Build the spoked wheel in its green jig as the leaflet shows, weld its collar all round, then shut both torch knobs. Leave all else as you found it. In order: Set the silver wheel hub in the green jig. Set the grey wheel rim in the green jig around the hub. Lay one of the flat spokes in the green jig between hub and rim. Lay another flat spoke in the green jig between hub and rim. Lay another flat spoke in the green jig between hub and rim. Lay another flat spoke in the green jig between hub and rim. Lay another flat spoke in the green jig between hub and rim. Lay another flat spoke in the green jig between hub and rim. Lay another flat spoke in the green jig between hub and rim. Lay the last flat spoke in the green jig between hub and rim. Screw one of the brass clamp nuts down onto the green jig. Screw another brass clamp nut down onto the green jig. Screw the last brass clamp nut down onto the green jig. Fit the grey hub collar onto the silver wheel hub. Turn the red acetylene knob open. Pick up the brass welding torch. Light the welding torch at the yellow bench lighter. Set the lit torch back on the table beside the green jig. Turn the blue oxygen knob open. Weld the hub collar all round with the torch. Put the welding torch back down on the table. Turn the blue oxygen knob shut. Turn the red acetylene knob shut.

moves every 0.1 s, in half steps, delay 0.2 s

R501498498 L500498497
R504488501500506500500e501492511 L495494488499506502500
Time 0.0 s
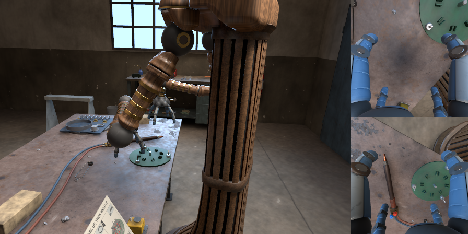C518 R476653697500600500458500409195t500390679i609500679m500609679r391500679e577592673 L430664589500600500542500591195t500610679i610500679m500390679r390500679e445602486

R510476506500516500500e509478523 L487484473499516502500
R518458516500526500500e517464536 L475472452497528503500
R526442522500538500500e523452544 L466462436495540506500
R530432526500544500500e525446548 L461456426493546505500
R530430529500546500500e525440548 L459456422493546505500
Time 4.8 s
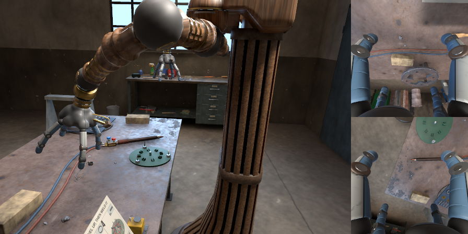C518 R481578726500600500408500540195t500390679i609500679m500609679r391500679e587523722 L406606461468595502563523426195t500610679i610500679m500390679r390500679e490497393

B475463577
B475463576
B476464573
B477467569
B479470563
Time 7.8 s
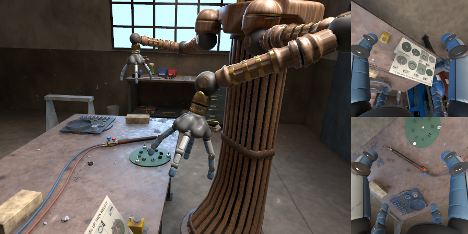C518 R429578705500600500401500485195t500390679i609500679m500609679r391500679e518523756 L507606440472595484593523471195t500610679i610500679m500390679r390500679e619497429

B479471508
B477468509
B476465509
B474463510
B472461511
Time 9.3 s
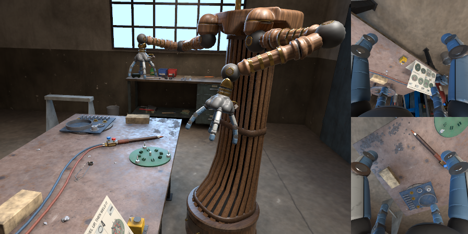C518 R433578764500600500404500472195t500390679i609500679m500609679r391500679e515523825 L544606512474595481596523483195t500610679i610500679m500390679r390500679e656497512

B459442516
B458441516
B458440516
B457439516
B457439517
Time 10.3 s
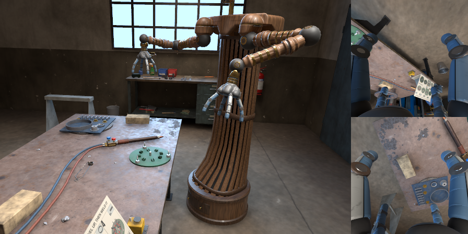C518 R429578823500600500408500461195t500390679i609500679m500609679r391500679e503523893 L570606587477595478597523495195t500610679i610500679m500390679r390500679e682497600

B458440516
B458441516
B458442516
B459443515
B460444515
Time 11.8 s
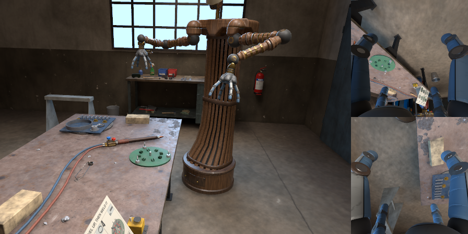C518 R413578901500600500416500446195t500390679i609500679m500609679r391500679e473523983 L592606691481595474597523511195t500610679i610500679m500390679r390500679e699497725

B476466509
B477469509
B479472508
B481474507
B484477506
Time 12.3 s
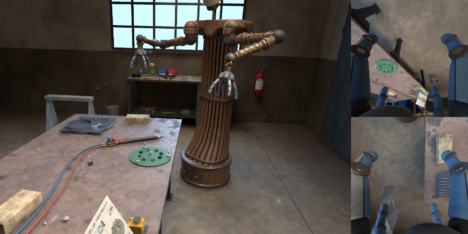C518 R407579917500600500418500443195t500390679i609500679m500609679r391500679e465523999 L594606714482595473596523515195t500610679i610500679m500390679r390500679e700497753

B486480506
B487483505
B489486503
B492489503
B495492502
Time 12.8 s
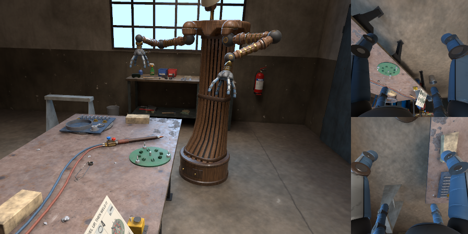C518 R404579927500600500419500441195t500390679i609500679m500609679r391500679e459523999 L595606728482595473596523517195t500610679i610500679m500390679r390500679e700497770

B497495501
B498498501
B499496504
B500491509
B501483515
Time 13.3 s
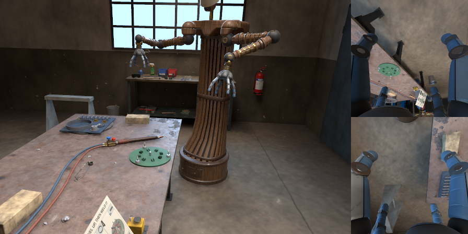C518 R403578929500600500420500440195t500390679i609500679m500609679r391500679e457523999 L596606732483595473596523518195t500610679i610500679m500390679r390500679e700497776

B501476521
B501470526
B501464532
B502458537
B502453542
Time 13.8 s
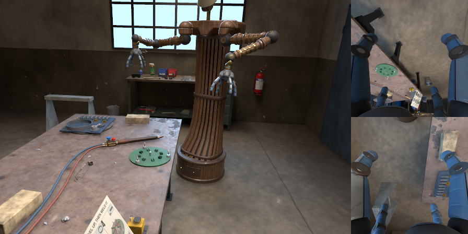C518 R393578922500600500425500434195t500390679i609500679m500609679r391500679e443523999 L600606740484595472594523525195t500610679i610500679m500390679r390500679e701497789

B503450546
B503446550
B503443552
B503440554
B504438556
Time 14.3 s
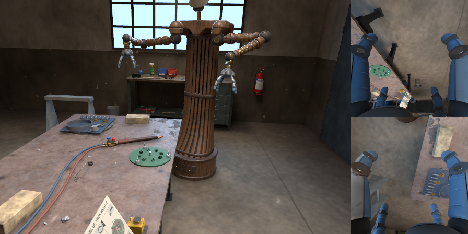C518 R372578903500600500437500422195t500390679i609500679m500609679r391500679e407523999 L608606759490595469588523541195t500610679i610500679m500390679r390500679e699497824

B504437557
B504438556
B504439555
B504440554
B503442553
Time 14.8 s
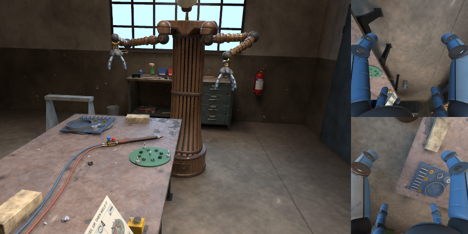C518 R351578875500600500455500411195t500390679i609500679m500609679r391500679e363523980 L612606785497595468578523559195t500610679i610500679m500390679r390500679e687497867

B503445550
B502449546
B502453542
B502458538
B502464533
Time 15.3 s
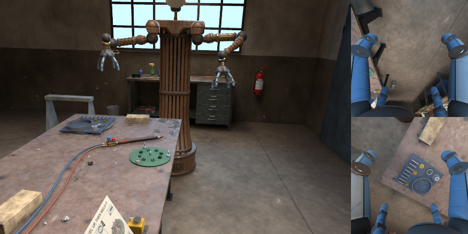C518 R337579844500600500475500403195t500390679i609500679m500609679r391500679e324523946 L610606810503595468564523574195t500610679i610500679m500390679r390500679e665497910

B501470527
B501476522
B500483516
B500490509
hold
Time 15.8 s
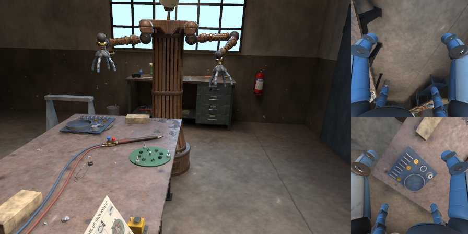C518 R333579829500600500484500401195t500390679i609500679m500609679r391500679e311523931 L608606821507595468557523579195t500610679i610500679m500390679r390500679e654497925

hold
hold
hold
hold
hold
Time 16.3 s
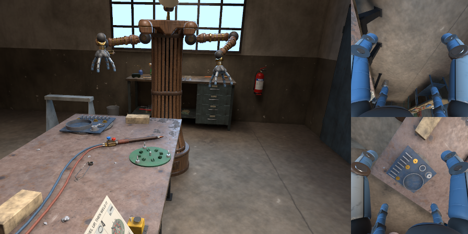C518 R333578827500600500485500401195t500390679i609500679m500609679r391500679e309523928 L609606822507595468556523580195t500610679i610500679m500390679r390500679e652497927

hold
R500500503 L500498503
R502504501
R503506503e501510496 Le498502499
R502510504e500514497 Le498504499
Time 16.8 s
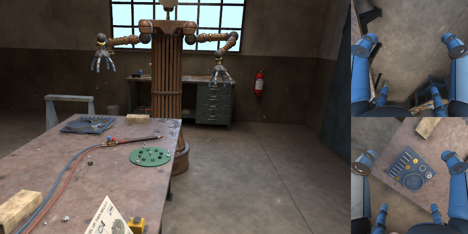C518 R332579828500600500485500401195t500390679i609500679m500609679r391500679e309523928 L608606822507595468556523580195t500610679i610500679m500390679r390500679e652497927

R500514503e500514497 Le498504499
R499516502e500516494 Le498504499
R500518503e500522494 Le499506502
R500522503e500526497 L500498503e499508502
R500524503e500526497 Le499506502
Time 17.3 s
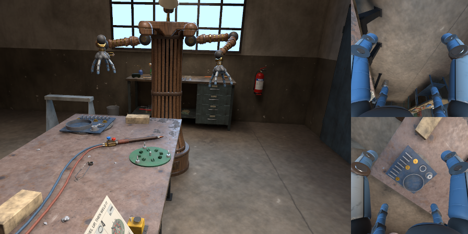C518 R333583827500600500485500401195t500390679i609500679m500609679r391500679e309526928 L608606822507595468556523580195t500610679i610500679m500390679r390500679e652498928

R500528503e500528497 Le497508500
R500530503e498532496 Le496510502
R500532503e500534494 Le495508503
R500534503e501536496 Le495510503
R502536501e501538496 L502496501e495510503
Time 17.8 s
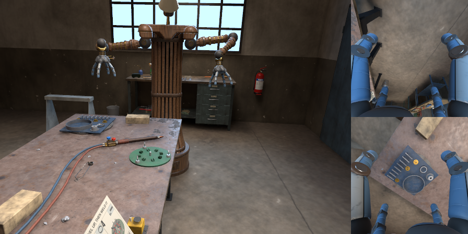C518 R333591828500600500485500401195t500390679i609500679m500609679r391500679e309534928 L608606822507595468556523580195t500610679i610500679m500390679r390500679e651500929

R502538501e501540496 Le495512503
R500540503e500542497 Le495514503
R500542503e500542497 Le493514505
R500542503e500542497 Le493514505
R500542503e500542497 Le493514505
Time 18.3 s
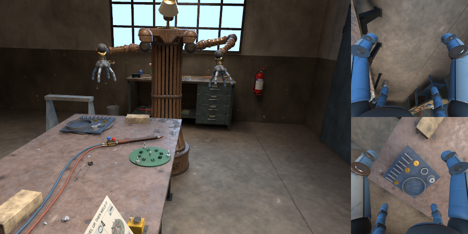C518 R333603827500600500485500401195t500390679i609500679m500609679r391500679e309548928 L608606822507595468556523580195t500610679i610500679m500390679r390500679e649503932

R500544503e500542497 Le493516505
R500544503e500544497 Le493518505
R500542503e500542497 Le493516505
R500538503e500540497 Le493516505
R500534503e500538497 Le493518505
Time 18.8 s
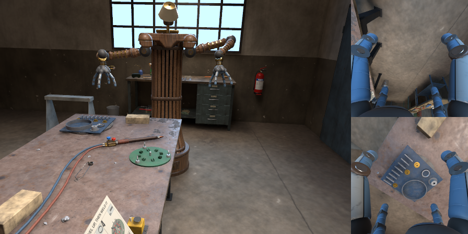C518 R333615828500600500485500401195t500390679i609500679m500609679r391500679e309557928 L608606822507595468556523580195t500610679i610500679m500390679r390500679e648507934

R502534501e500538497 Le493518505
R502534501e500536497 Le493518505
R500534503e500534497 Le493518505
R500534503e500536497 Le492518503
R500536503e500538497 L502500501e492520503
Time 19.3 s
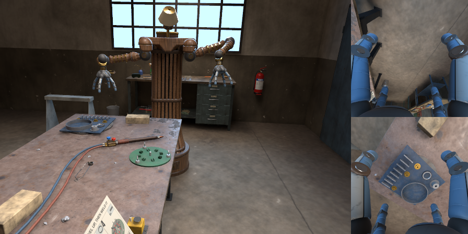C518 R333625827500600500485500401195t500390679i609500679m500609679r391500679e309568928 L608606822507595468556523580195t500610679i610500679m500390679r390500679e646511936

R502538501e500538497 Le493522505
R502536501e500538497 Le493522505
R500532503e500536497 Le493520505
R500530503e500534497 L500500503e492520503
R500528503e500534497 Le492522503
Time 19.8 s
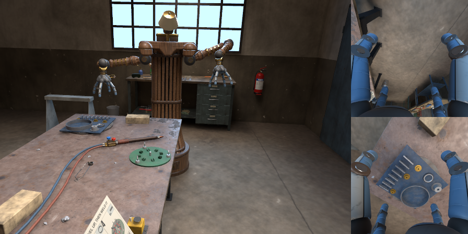C518 R333635827500600500485500401195t500390679i609500679m500609679r391500679e309578928 L608606822507595468556523580195t500610679i610500679m500390679r390500679e643516939

R502526501e498532496 Le492522503
R502524501e500526497 Le494518500
R502520501e500522497 Le497514500
R500518503e500520497 L502502501e497512500
R500516503e500518497 Le498512499
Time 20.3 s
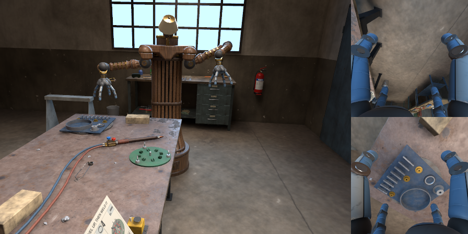C518 R333643828500600500485500401195t500390679i609500679m500609679r391500679e309587928 L608606822507595468556523580195t500610679i610500679m500390679r390500679e641521941

R500512503e500512497 Le498510499
R502508501e500508497
Re500506497
hold
R500500503
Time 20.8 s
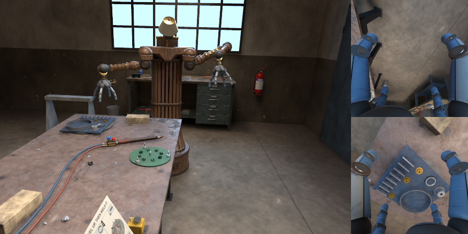C518 R333647828500600500485500401195t500390679i609500679m500609679r391500679e309591928 L608606822507595468556523580195t500610679i610500679m500390679r390500679e641524941

hold
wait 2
R500508482500496500500t500505500i495500500m500495500r505500500
R497518455500490500500t500510500i490500500m500490500r510500500
R493530423500482500500t500511500i489500500m500489500r511500500
R491538397500476500500t500509500i489500500m500489500r511500500e510506406
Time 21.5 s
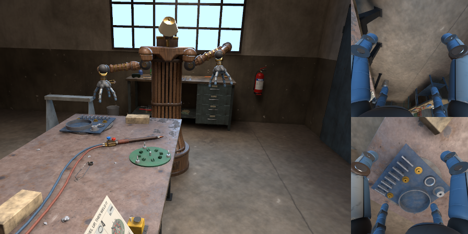C518 R332649823500600500488500401189t500396679i604500679m500604679r396500679e309592923 L608606822507595468556523580195t500610679i610500679m500390679r390500679e640524941

R492544384499474502500t500507500i489500500m500489500r511500500e516502392
R491546379497474503500t500505500i489500500m500489500r511500500e525506389
R490546377496472502500t500506500i489500500m500489500r511500500e532508387
R488546379496472502500t500506500i489500500m500489500r511500500e539508388
R490544377497474503500t500508500i489500500m500489500r511500500e550510384
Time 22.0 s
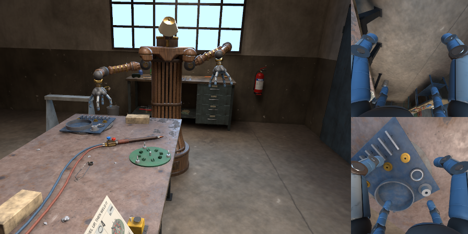C518 R329660794501600501510501401162t500407679i588500679m500588679r412500679e313594900 L608606822507595468556523580195t500610679i610500679m500390679r390500679e640524941

R491544379497474503500t500508500i489500500m500489500r511500500e558504384
R492546390496476502500t500509500i489500500m500489500r511500500
R492546408495480503500t500509500i488500500m500489500r512500500
R495548448495488503500t500509500i488500500m500488500r512500500
R499546483t500509500i488500500m500488500r512500500
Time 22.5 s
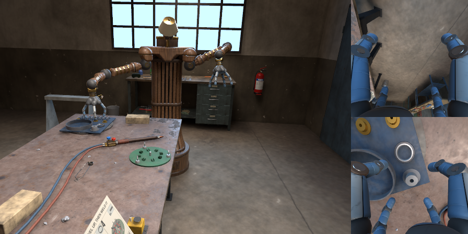C518 R326673762502600502534501406133t500420679i572500679m500572679r428500679e326595868 L608606822507595468556523580195t500610679i610500679m500390679r390500679e640524941

R498536499t500509500i488500500m500488500r512500500
R500524503497500503500t500511500i488500500m500488500r512500500
Rt500512500i488500500m500487500r512500500
Rt500512500i494500500m500494500r506500500
R500498500t500513500i495500500m500495500r505500500
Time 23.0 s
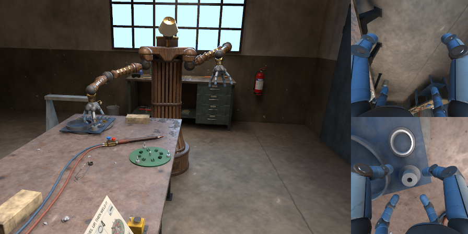C518 R325684758500600500538500407100t500435679i554500679m500554679r446500679e333601861 L608606822507595468556523580195t500610679i610500679m500390679r390500679e640524942

Rt500505499i498500499m500498499r502500499
Rt500507498i487500496m500487496r513500496
Rt500503500i499500500m500499500r501500500
Rt500505499i495500499m500495499r505500499
R500502503t500512497i487500496m500487496r513500496
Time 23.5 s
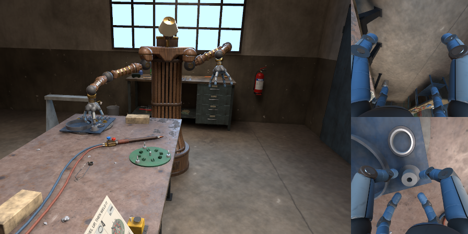C518 R325684757500600500538500407072t500450678i542500677m500542677r458500677e333601861 L608606822507595468556523580195t500610679i610500679m500390679r390500679e640524942

R502518504t500502501i504500501m500503501r497500501e507504492
R503536503i507500502m500507502r493500502e511512491
R503540503t500495502
R500536503
R500526503
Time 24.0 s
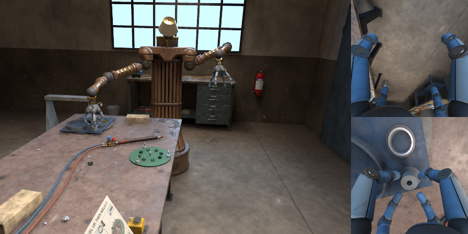C518 R325689757500600500538500407071t500454679i545500678m500544678r456500678e333602861 L608606822507595468556523580195t500610679i610500679m500390679r390500679e640524942

R500518503
R500510503
hold
hold
Rt500503500i497500500m500497500r503500500
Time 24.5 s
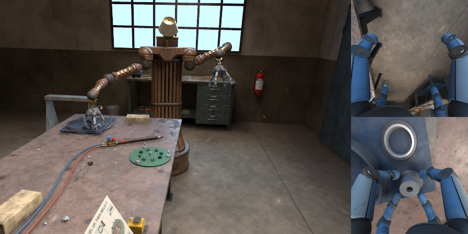C518 R325695757500600500538500407074t500453679i547500679m500547679r453500679e335606860 L608606822507595468556523580195t500610679i610500679m500390679r390500679e640524942

Rt500508500i492500500m500492500r508500500
Rt500512500i488500500m500488500r512500500
Rt500512500i488500500m500488500r512500500
Rt500505500i495500500m500495500r505500500
Rt500507497i489500496m500489496r511500496
Rt500502500i498500500m500498500r502500500
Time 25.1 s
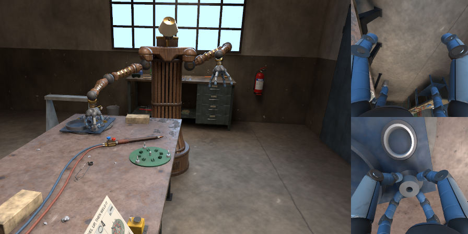C518 R325695757500600500538500407053t500464679i537500679m500537679r463500679e335606860 L608606822507595468556523580195t500610679i610500679m500390679r390500679e640524942

Rt500503499i495500498m500495498r505500498
Rt500512495i482500492m500481492r519500492
Rt500522488i469500482m500468482r533500482
Rt500523487i467500481m500466480r535500480
Rt500522488i469500482m500468481r533500481
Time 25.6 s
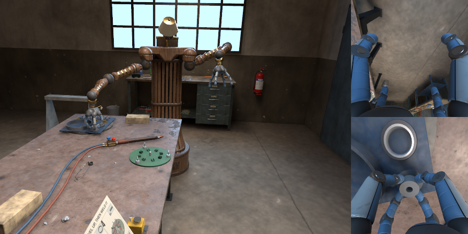C518 R325696757500600500538500407043t500469678i531500678m500531678r468500678e335606860 L608606822507595468556523580195t500610679i610500679m500390679r390500679e640524942

Rt500521489r532500482
Ri470500483m499469482
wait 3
R502494501
hold
hold
R502478501
R502460501
R502434501
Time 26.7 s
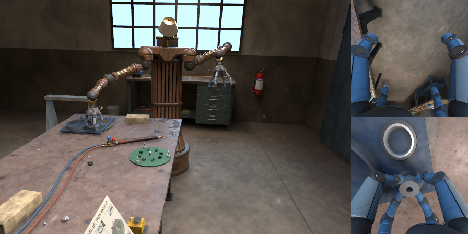C518 R325696757500600500538500407042t500469677i530500677m500531678r469500678e335606860 L608606822507595468556523580195t500610679i610500679m500390679r390500679e640524942

R500414503e489458498
R499408502e489452498
R502416501e493458496
R503436503e497468492
R500454503
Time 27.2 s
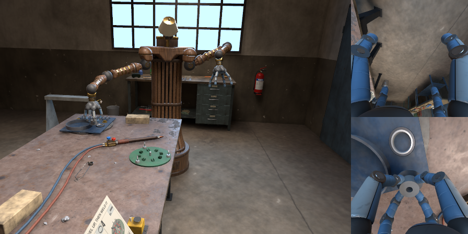C518 R325677757500600500538500407042t500469677i530500677m500531678r469500678e331596862 L608606822507595468556523580195t500610679i610500679m500390679r390500679e640524942

R500476503
hold
hold
hold
R502492501
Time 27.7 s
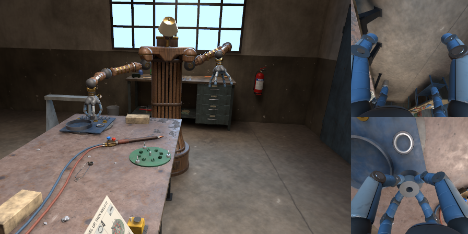C518 R325670757500600500538500407042t500469677i530500677m500531678r469500678e330593862 L608606822507595468556523580195t500610679i610500679m500390679r390500679e640524942

hold
B501505499
Ri471500484r531500482 B502512497
B504521495
B506530493
B507538491
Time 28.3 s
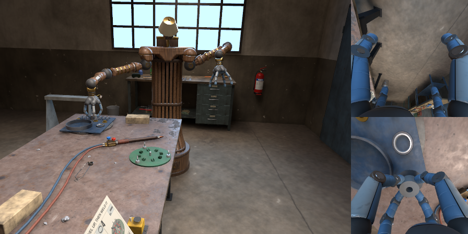C518 R326670758500600500537500407042t500469677i530500677m500531678r469500678e332593862 L609606821507595468556523580195t500610679i610500679m500390679r390500679e643524941

R506492502 B509544489
B510550488
B511556487
B512560485
B513563484
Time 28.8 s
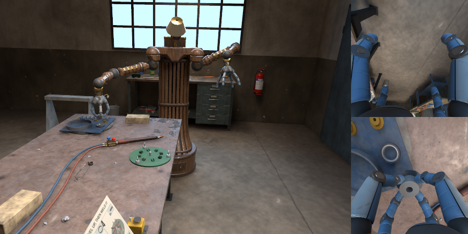C518 R344670761500600500533500406042t500469677i530500677m500531678r469500678e357593865 L629606813505595468559523577195t500610679i610500679m500390679r390500679e671524929

B513566484
B513567484
B513567484
B513566484
B513564484
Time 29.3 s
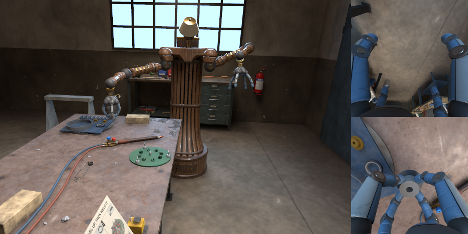C518 R366669764500600500528500404042t500469677i530500677m500531678r469500678e382593868 L654606800503595468564523574195t500610679i610500679m500390679r390500679e698524916

B512560485
B511556487
B510551488
B509545489
B508537490
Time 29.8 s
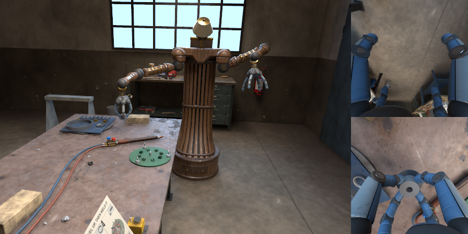C518 R391669766500600500523500403042t500469677i530500677m500531678r469500678e412593868 L680606785501595468568523570195t500610679i610500679m500390679r390500679e731524898

B506529493
B504521495
B502513497
hold
B503502500
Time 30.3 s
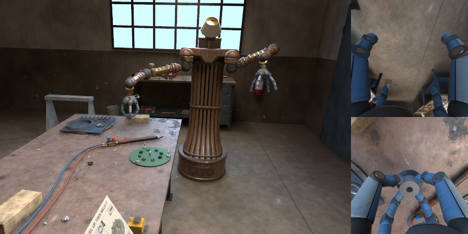C518 R404669766500600500519500402042t500469677i530500677m500531678r469500678e428593868 L694606776500595468570523568195t500610679i610500679m500390679r390500679e748524888

B508502500
Rm499469482r532501481 B513503499
B517505499
B522507499
B526508499
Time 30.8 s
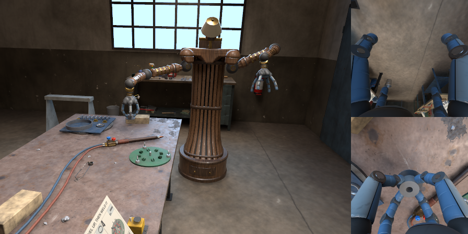C518 R404669764500600500519500402042t500469677i530500677m500531678r469500678e430593865 L694606773500595467570523567195t500610679i610500679m500390679r390500679e750524883

B530508498
B534509498
B538511498
B541512498
B544512498
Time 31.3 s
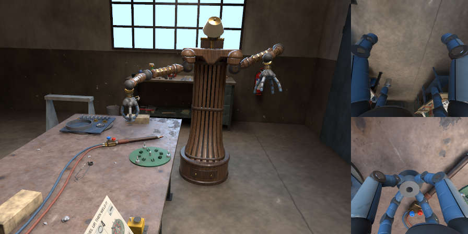C518 R407669747500600500518500402042t500469677i530500677m500531678r469500678e433593846 L697606754500595467571523567195t500610679i610500679m500390679r390500679e753524862

B547513498
B549514497
B550514497
B551514498
B552515498
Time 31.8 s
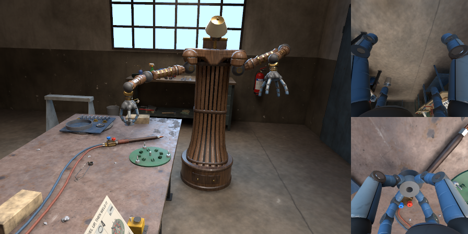C518 R409669725500600500518500402042t500469677i530500677m500531678r469500678e435593826 L699606730500595468571523566195t500610679i610500679m500390679r390500679e755524840

B552515497
B552515497
B552515497
B551514497
B549514498
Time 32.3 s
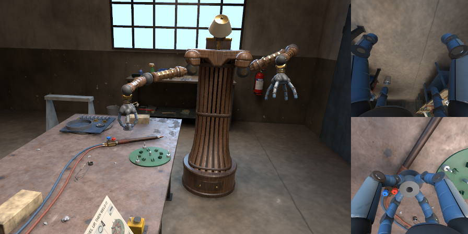C518 R411669697500600500517500401042t500469677i530500677m500531678r469500678e439593798 L701606699500595468572523566195t500610679i610500679m500390679r390500679e759524809

L502498504 B547513498
B544512498
B541512498
B538511498
B535510498
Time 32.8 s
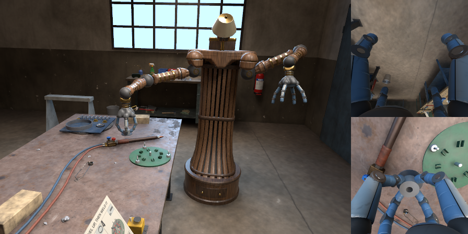C518 R413669671500600500516500401042t500469677i530500677m500531678r469500678e442593773 L703606670499595468572523565195t500610679i610500679m500390679r390500679e762524780

B531509498
B527508499
B523506499
B518505499
B513504499
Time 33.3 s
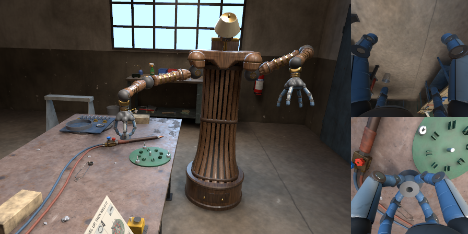C518 R415670654500600500515500401042t500469677i530500677m500531678r469500678e444593755 L705606651499595468573523565195t500610679i610500679m500390679r390500679e764524760

B508502500
hold
hold
hold
hold
